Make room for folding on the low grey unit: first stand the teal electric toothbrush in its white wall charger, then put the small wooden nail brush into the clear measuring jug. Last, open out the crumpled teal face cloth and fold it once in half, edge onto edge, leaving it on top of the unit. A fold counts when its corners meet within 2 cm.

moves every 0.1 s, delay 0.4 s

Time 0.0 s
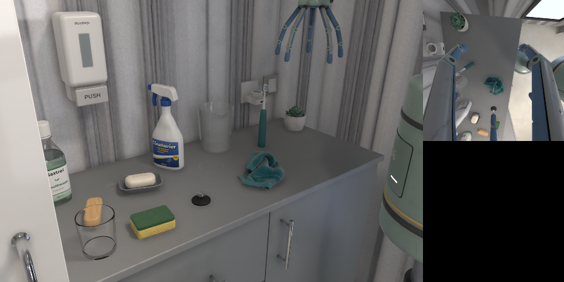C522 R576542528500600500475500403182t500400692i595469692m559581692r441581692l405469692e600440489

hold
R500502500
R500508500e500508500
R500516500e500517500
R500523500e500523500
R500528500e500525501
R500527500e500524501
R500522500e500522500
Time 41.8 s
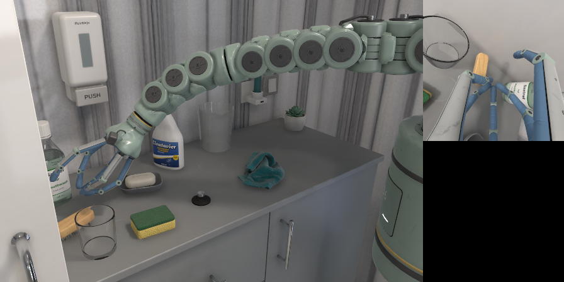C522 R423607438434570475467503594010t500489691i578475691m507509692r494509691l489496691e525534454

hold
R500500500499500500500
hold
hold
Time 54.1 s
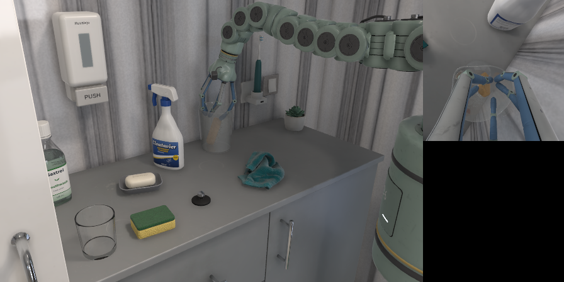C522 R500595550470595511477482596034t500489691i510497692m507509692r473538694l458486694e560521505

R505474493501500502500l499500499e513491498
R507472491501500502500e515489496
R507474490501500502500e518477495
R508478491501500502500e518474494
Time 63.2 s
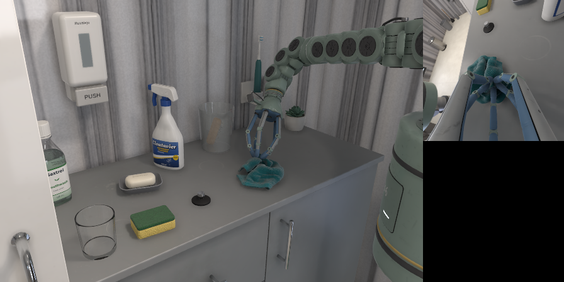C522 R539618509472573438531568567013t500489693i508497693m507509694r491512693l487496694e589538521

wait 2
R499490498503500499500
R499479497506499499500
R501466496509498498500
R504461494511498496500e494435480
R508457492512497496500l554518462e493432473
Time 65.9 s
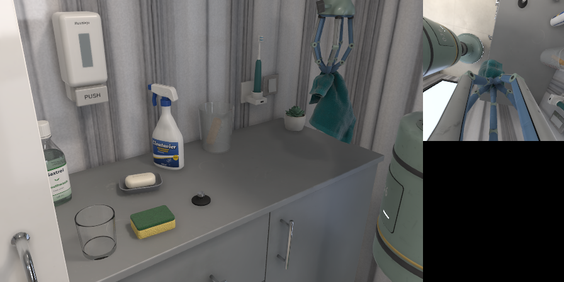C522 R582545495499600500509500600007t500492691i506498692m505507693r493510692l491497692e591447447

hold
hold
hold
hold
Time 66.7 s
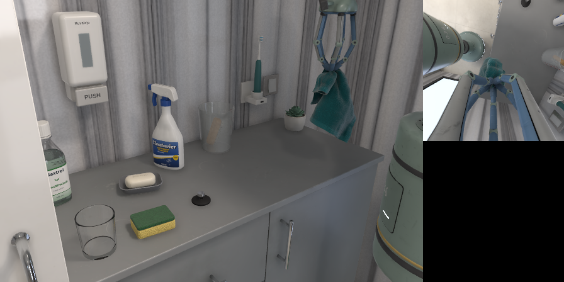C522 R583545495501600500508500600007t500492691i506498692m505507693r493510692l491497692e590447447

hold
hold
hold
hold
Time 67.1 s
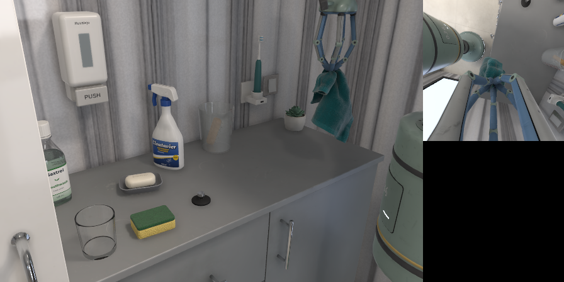C522 R583545495501600500508500600007t500492691i506498692m505507693r493510692l491497692e590447447

hold
hold
hold
hold
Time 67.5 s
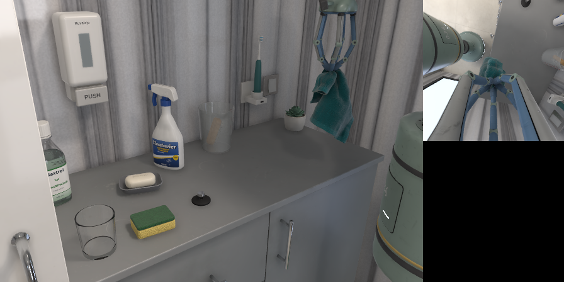C522 R583545495501600500508500600007t500492691i506498692m505507693r493510692l491497692e590447447

hold
hold
hold
hold
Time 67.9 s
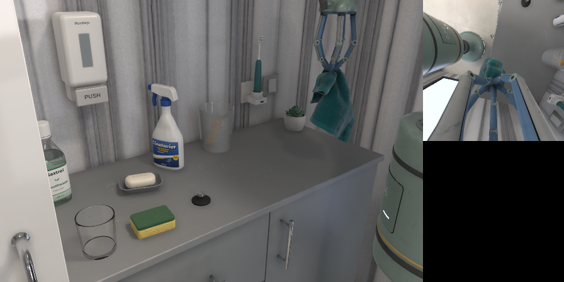C522 R583545495501600500508500600007t500492691i506498692m505507693r493510692l491497692e590447447

hold
hold
hold
R501500499500499500500
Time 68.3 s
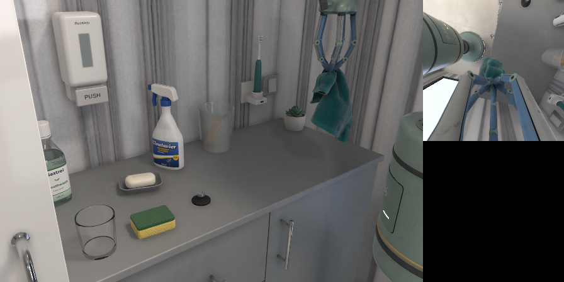C522 R583545495501600500508500600007t500492691i506498692m505507693r493510692l491497692e590447447

R506503492499494500500
R512508483497488499500
R518512474496482498500
R522515469495478498500
R524519466493476498500
R522522470494475498500
R517530476494476498500
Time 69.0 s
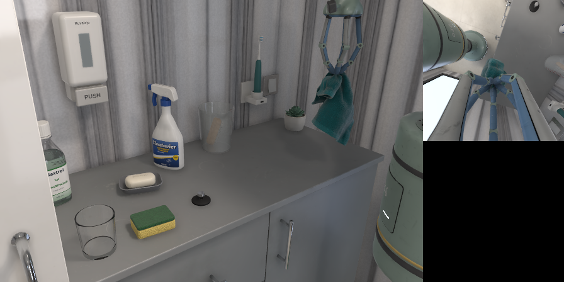C522 R587548489502600497493503600007t500492691i505498692m505507693r493510692l491497692e593446445

R512537483495477499500
R506542492496479500500i451516463
R502545497497482501500t500535478
R499546500498484501500
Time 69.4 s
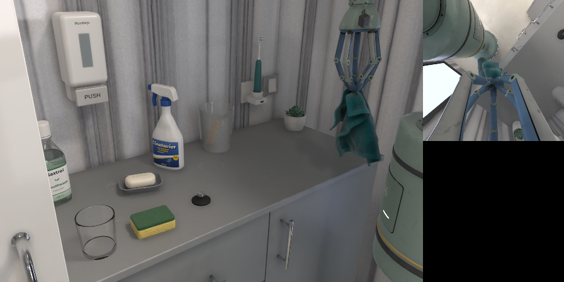C522 R596558475506599490459512591004t500496690i503499691m505507693r493510692l491497692e598447443

R499546502499485501500
R500546501499487501500t500535479
R498545503499491502500
R497545505500494501500
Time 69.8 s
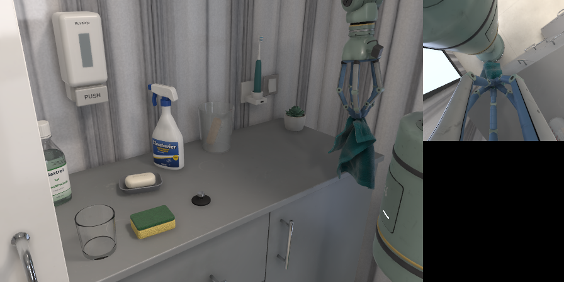C522 R598576473509599486436516575004t500496689i504499691m505507693r493510692l491497692e597455455

R496545507
R495545507
R495544508501500501500
R492538512
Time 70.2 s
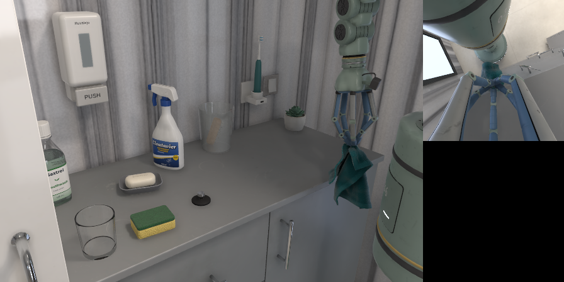C522 R598596474510598485426518565004t500497689i504499691m505507693r493510692l492497692e592469470

R488531517503500502500
R486522520
R485513521503500502500
R484506523503500502500
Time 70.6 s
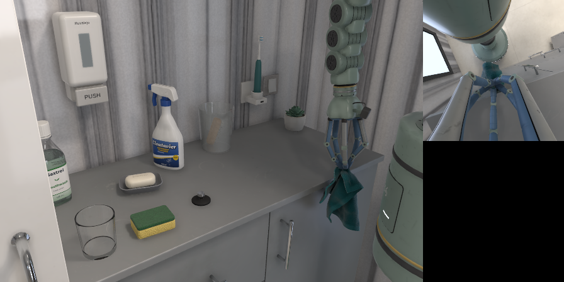C522 R595614478510598485425517564004t500497689i504499691m505507693r493510692l492497692e587485482

R483502524503500502500
R483502524503500502500
R483502525503500502500
R483502525503500502500
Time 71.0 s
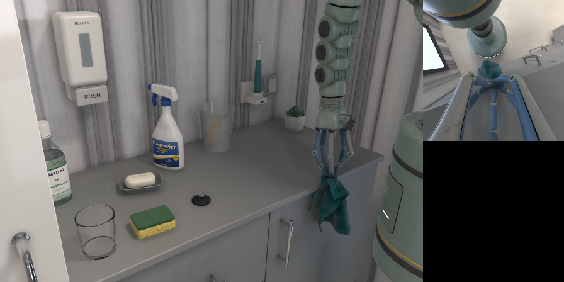C522 R588621487508599488425513565004t500497689i504499691m505507693r493510692l492497692e583491487

R483502524503499502500
R482501524504499503500
R483500524504500503500
R484500524503500502500
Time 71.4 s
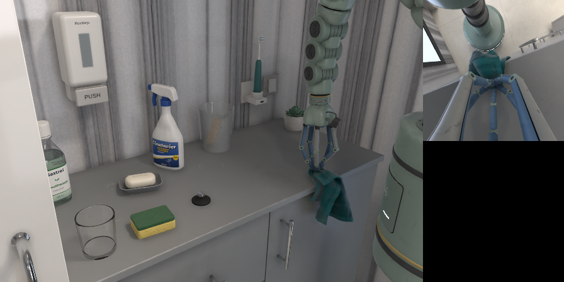C522 R581622498506599492425510565004t500497689i504499691m505507693r493510692l492497692e581493490

R483501525503500502500
R483502524503500502500
R483500524503500502500
R483500524
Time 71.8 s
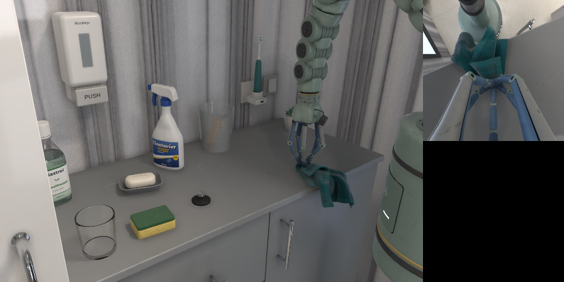C522 R574622508503600496424505565004t500497689i504499691m505507693r493510692l492497692e578495493

R482501524
R482501525501500501500
R483501525
R483500525
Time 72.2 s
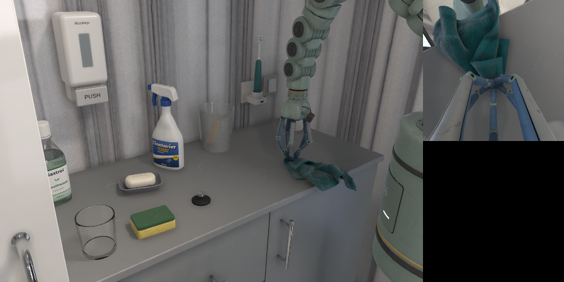C522 R567622519501600499424502565004t500497689i504499691m505507693r493510692l492497692e576498496

R482501524501500501500
R482501524
R484501524
R485502523
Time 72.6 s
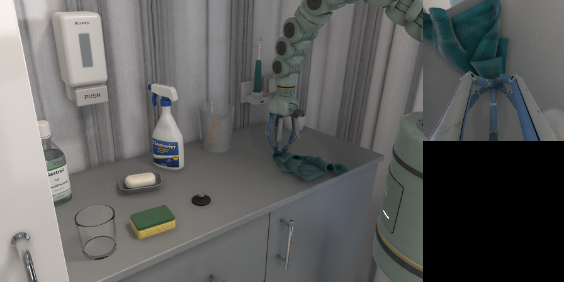C522 R559623529501600499425501566004t500497689i504499691m505507693r493510692l492497692e575503501

R486501520e502517510
R492501510
R497500504
hold
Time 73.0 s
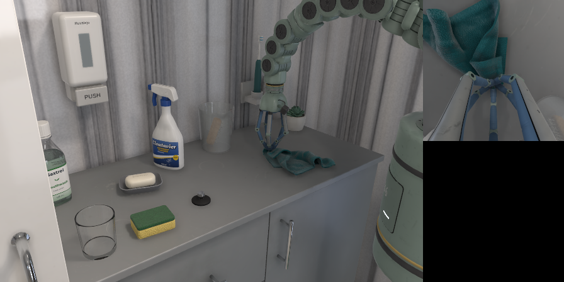C522 R552623539501600500425501566004t500497689i504499691m505507693r493510692l492497692e574510507

R500500500
hold
Rt500530482i455515467m469457464r531457467l548516467
Rt500514492i475508484m482475482r519474483l528509484
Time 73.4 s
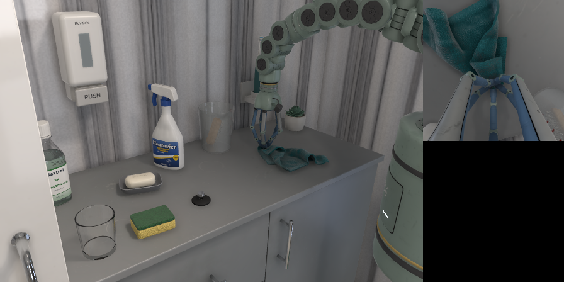C522 R550623542501600500425500566004t500497689i504499691m505507693r493510692l492497692e574513508

Rt500494500i502499497m499498495r503495496l502501497
Rt500487503i512496500m505507499r498503499l492497500
Rt500486504i513496501m506508499r498503500l491497501
Rt500488503m505507500l492497500
Rt500496500i503499500m502503500r499501499l495498500
Rt500501500r500500499l499500500
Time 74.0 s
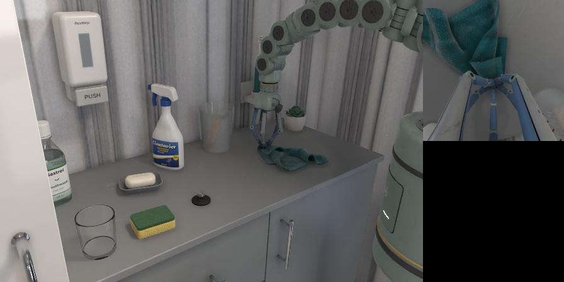C522 R550623542500600500425500566009t500493689i507498690m506508691r491512692l490497691e574513508

Rt500503499i498501499r502498499l501500500
Rt500508498i490503497m494492497r507491497l510503497
Rt500513495i482506493m489485493r512484493l518506493
Rt500513494i482506492m489484492r512484492l519506492
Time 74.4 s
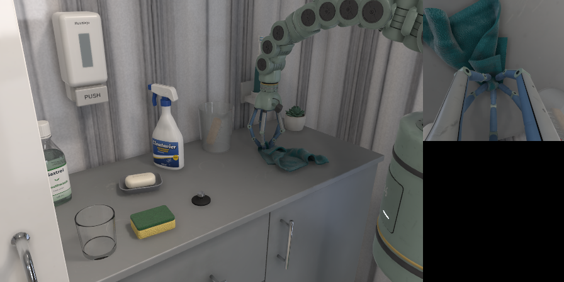C522 R550623542500600500425500566025t500480692i517494691m511515691r489515691l481494691e574513508

Rt500507497i492503497m493491496r508489495l512504495
Rt500503499i497501499m496495498r505493497l508503497
Rt500501501i500500501m498497500r504495499l505502499
Rt500500501i502499501m499499500r502497499l503501499
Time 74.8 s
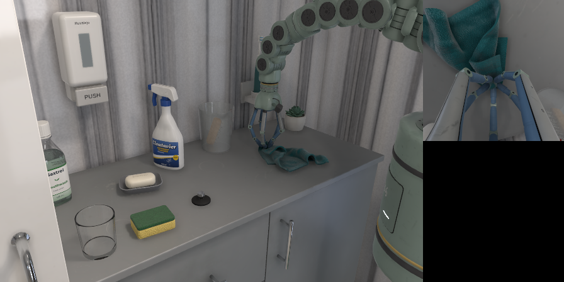C522 R550623542500600500425500566011t500489689i507498688m507510689r493509690l486496690e574513508

Rt500499500i502499501m500499500r502497499l503501499
R500499500t500499500i502499501m500500501r502498499l502501499
R500491500t500486503i515495504m508511502r493509502l490497502
R500481500t500461504i539487505m522531504r478530504l466489503
R500469499t500453502i553483502m531543501r468543501l451484501
R501462498t500459499i542486499m525535499r474536499l459487499
R503460494498500500500t500478497i523493497
R506460490497500499500
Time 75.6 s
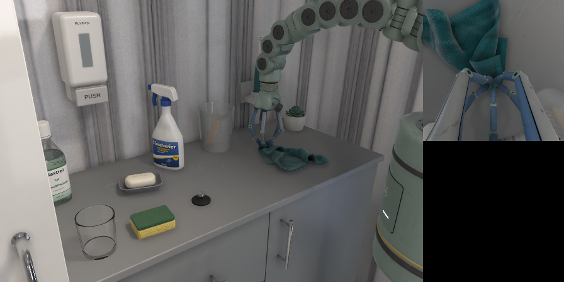C522 R550621542500600500425500566027t500479692i517494692m512516692r489515692l480494692e574510508

R511460480495500498500
R516459472493500498500
R519459467492500498500
R521460466491500498500
